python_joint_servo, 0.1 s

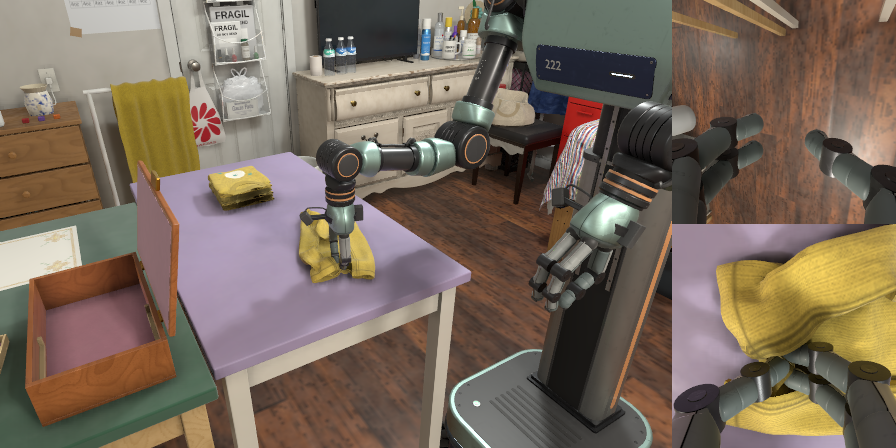R joints 19 -4 82 -3 -101 109, 520 -211 16, 0 0 -100, -32 -95 0, 0, tips 0 -5 142, 12 6 144, -12 7 144. L joints -3 8 136 13 -106 7, 435 231 172, 42 -10 -90, -91 2 -42, 31, tips 0 25 146, 12 -23 147, -12 -23 147. Torso joints 745. Base. Camera 941 551 563, -42 -78 -46, -87 49 -3
right.servo_j([0.335, -0.066, 1.423, -0.060, -1.760, 1.907])
right.gripper.move(0.000)
right.move_thumb(0.000, -0.005, 0.142)
right.move_index(0.012, 0.006, 0.144)
right.move_middle(-0.012, 0.007, 0.144)
left.servo_j([-0.060, 0.139, 2.370, 0.228, -1.854, 0.117])
left.gripper.move(0.031)
left.move_thumb(0.000, 0.025, 0.146)
left.move_index(0.012, -0.023, 0.147)
left.move_middle(-0.012, -0.023, 0.147)
torso.move(0.745)
base.move(0.000, 0.000, 0.000)

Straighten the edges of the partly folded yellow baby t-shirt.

right.servo_j([0.334, -0.064, 1.422, -0.058, -1.759, 1.907])
right.move_thumb(0.000, 0.014, 0.131)
right.move_index(0.012, -0.010, 0.136)
right.move_middle(-0.012, -0.009, 0.137)
left.servo_j([-0.059, 0.138, 2.370, 0.226, -1.855, 0.116])
left.move_thumb(0.000, 0.024, 0.145)
left.move_index(0.012, -0.024, 0.147)
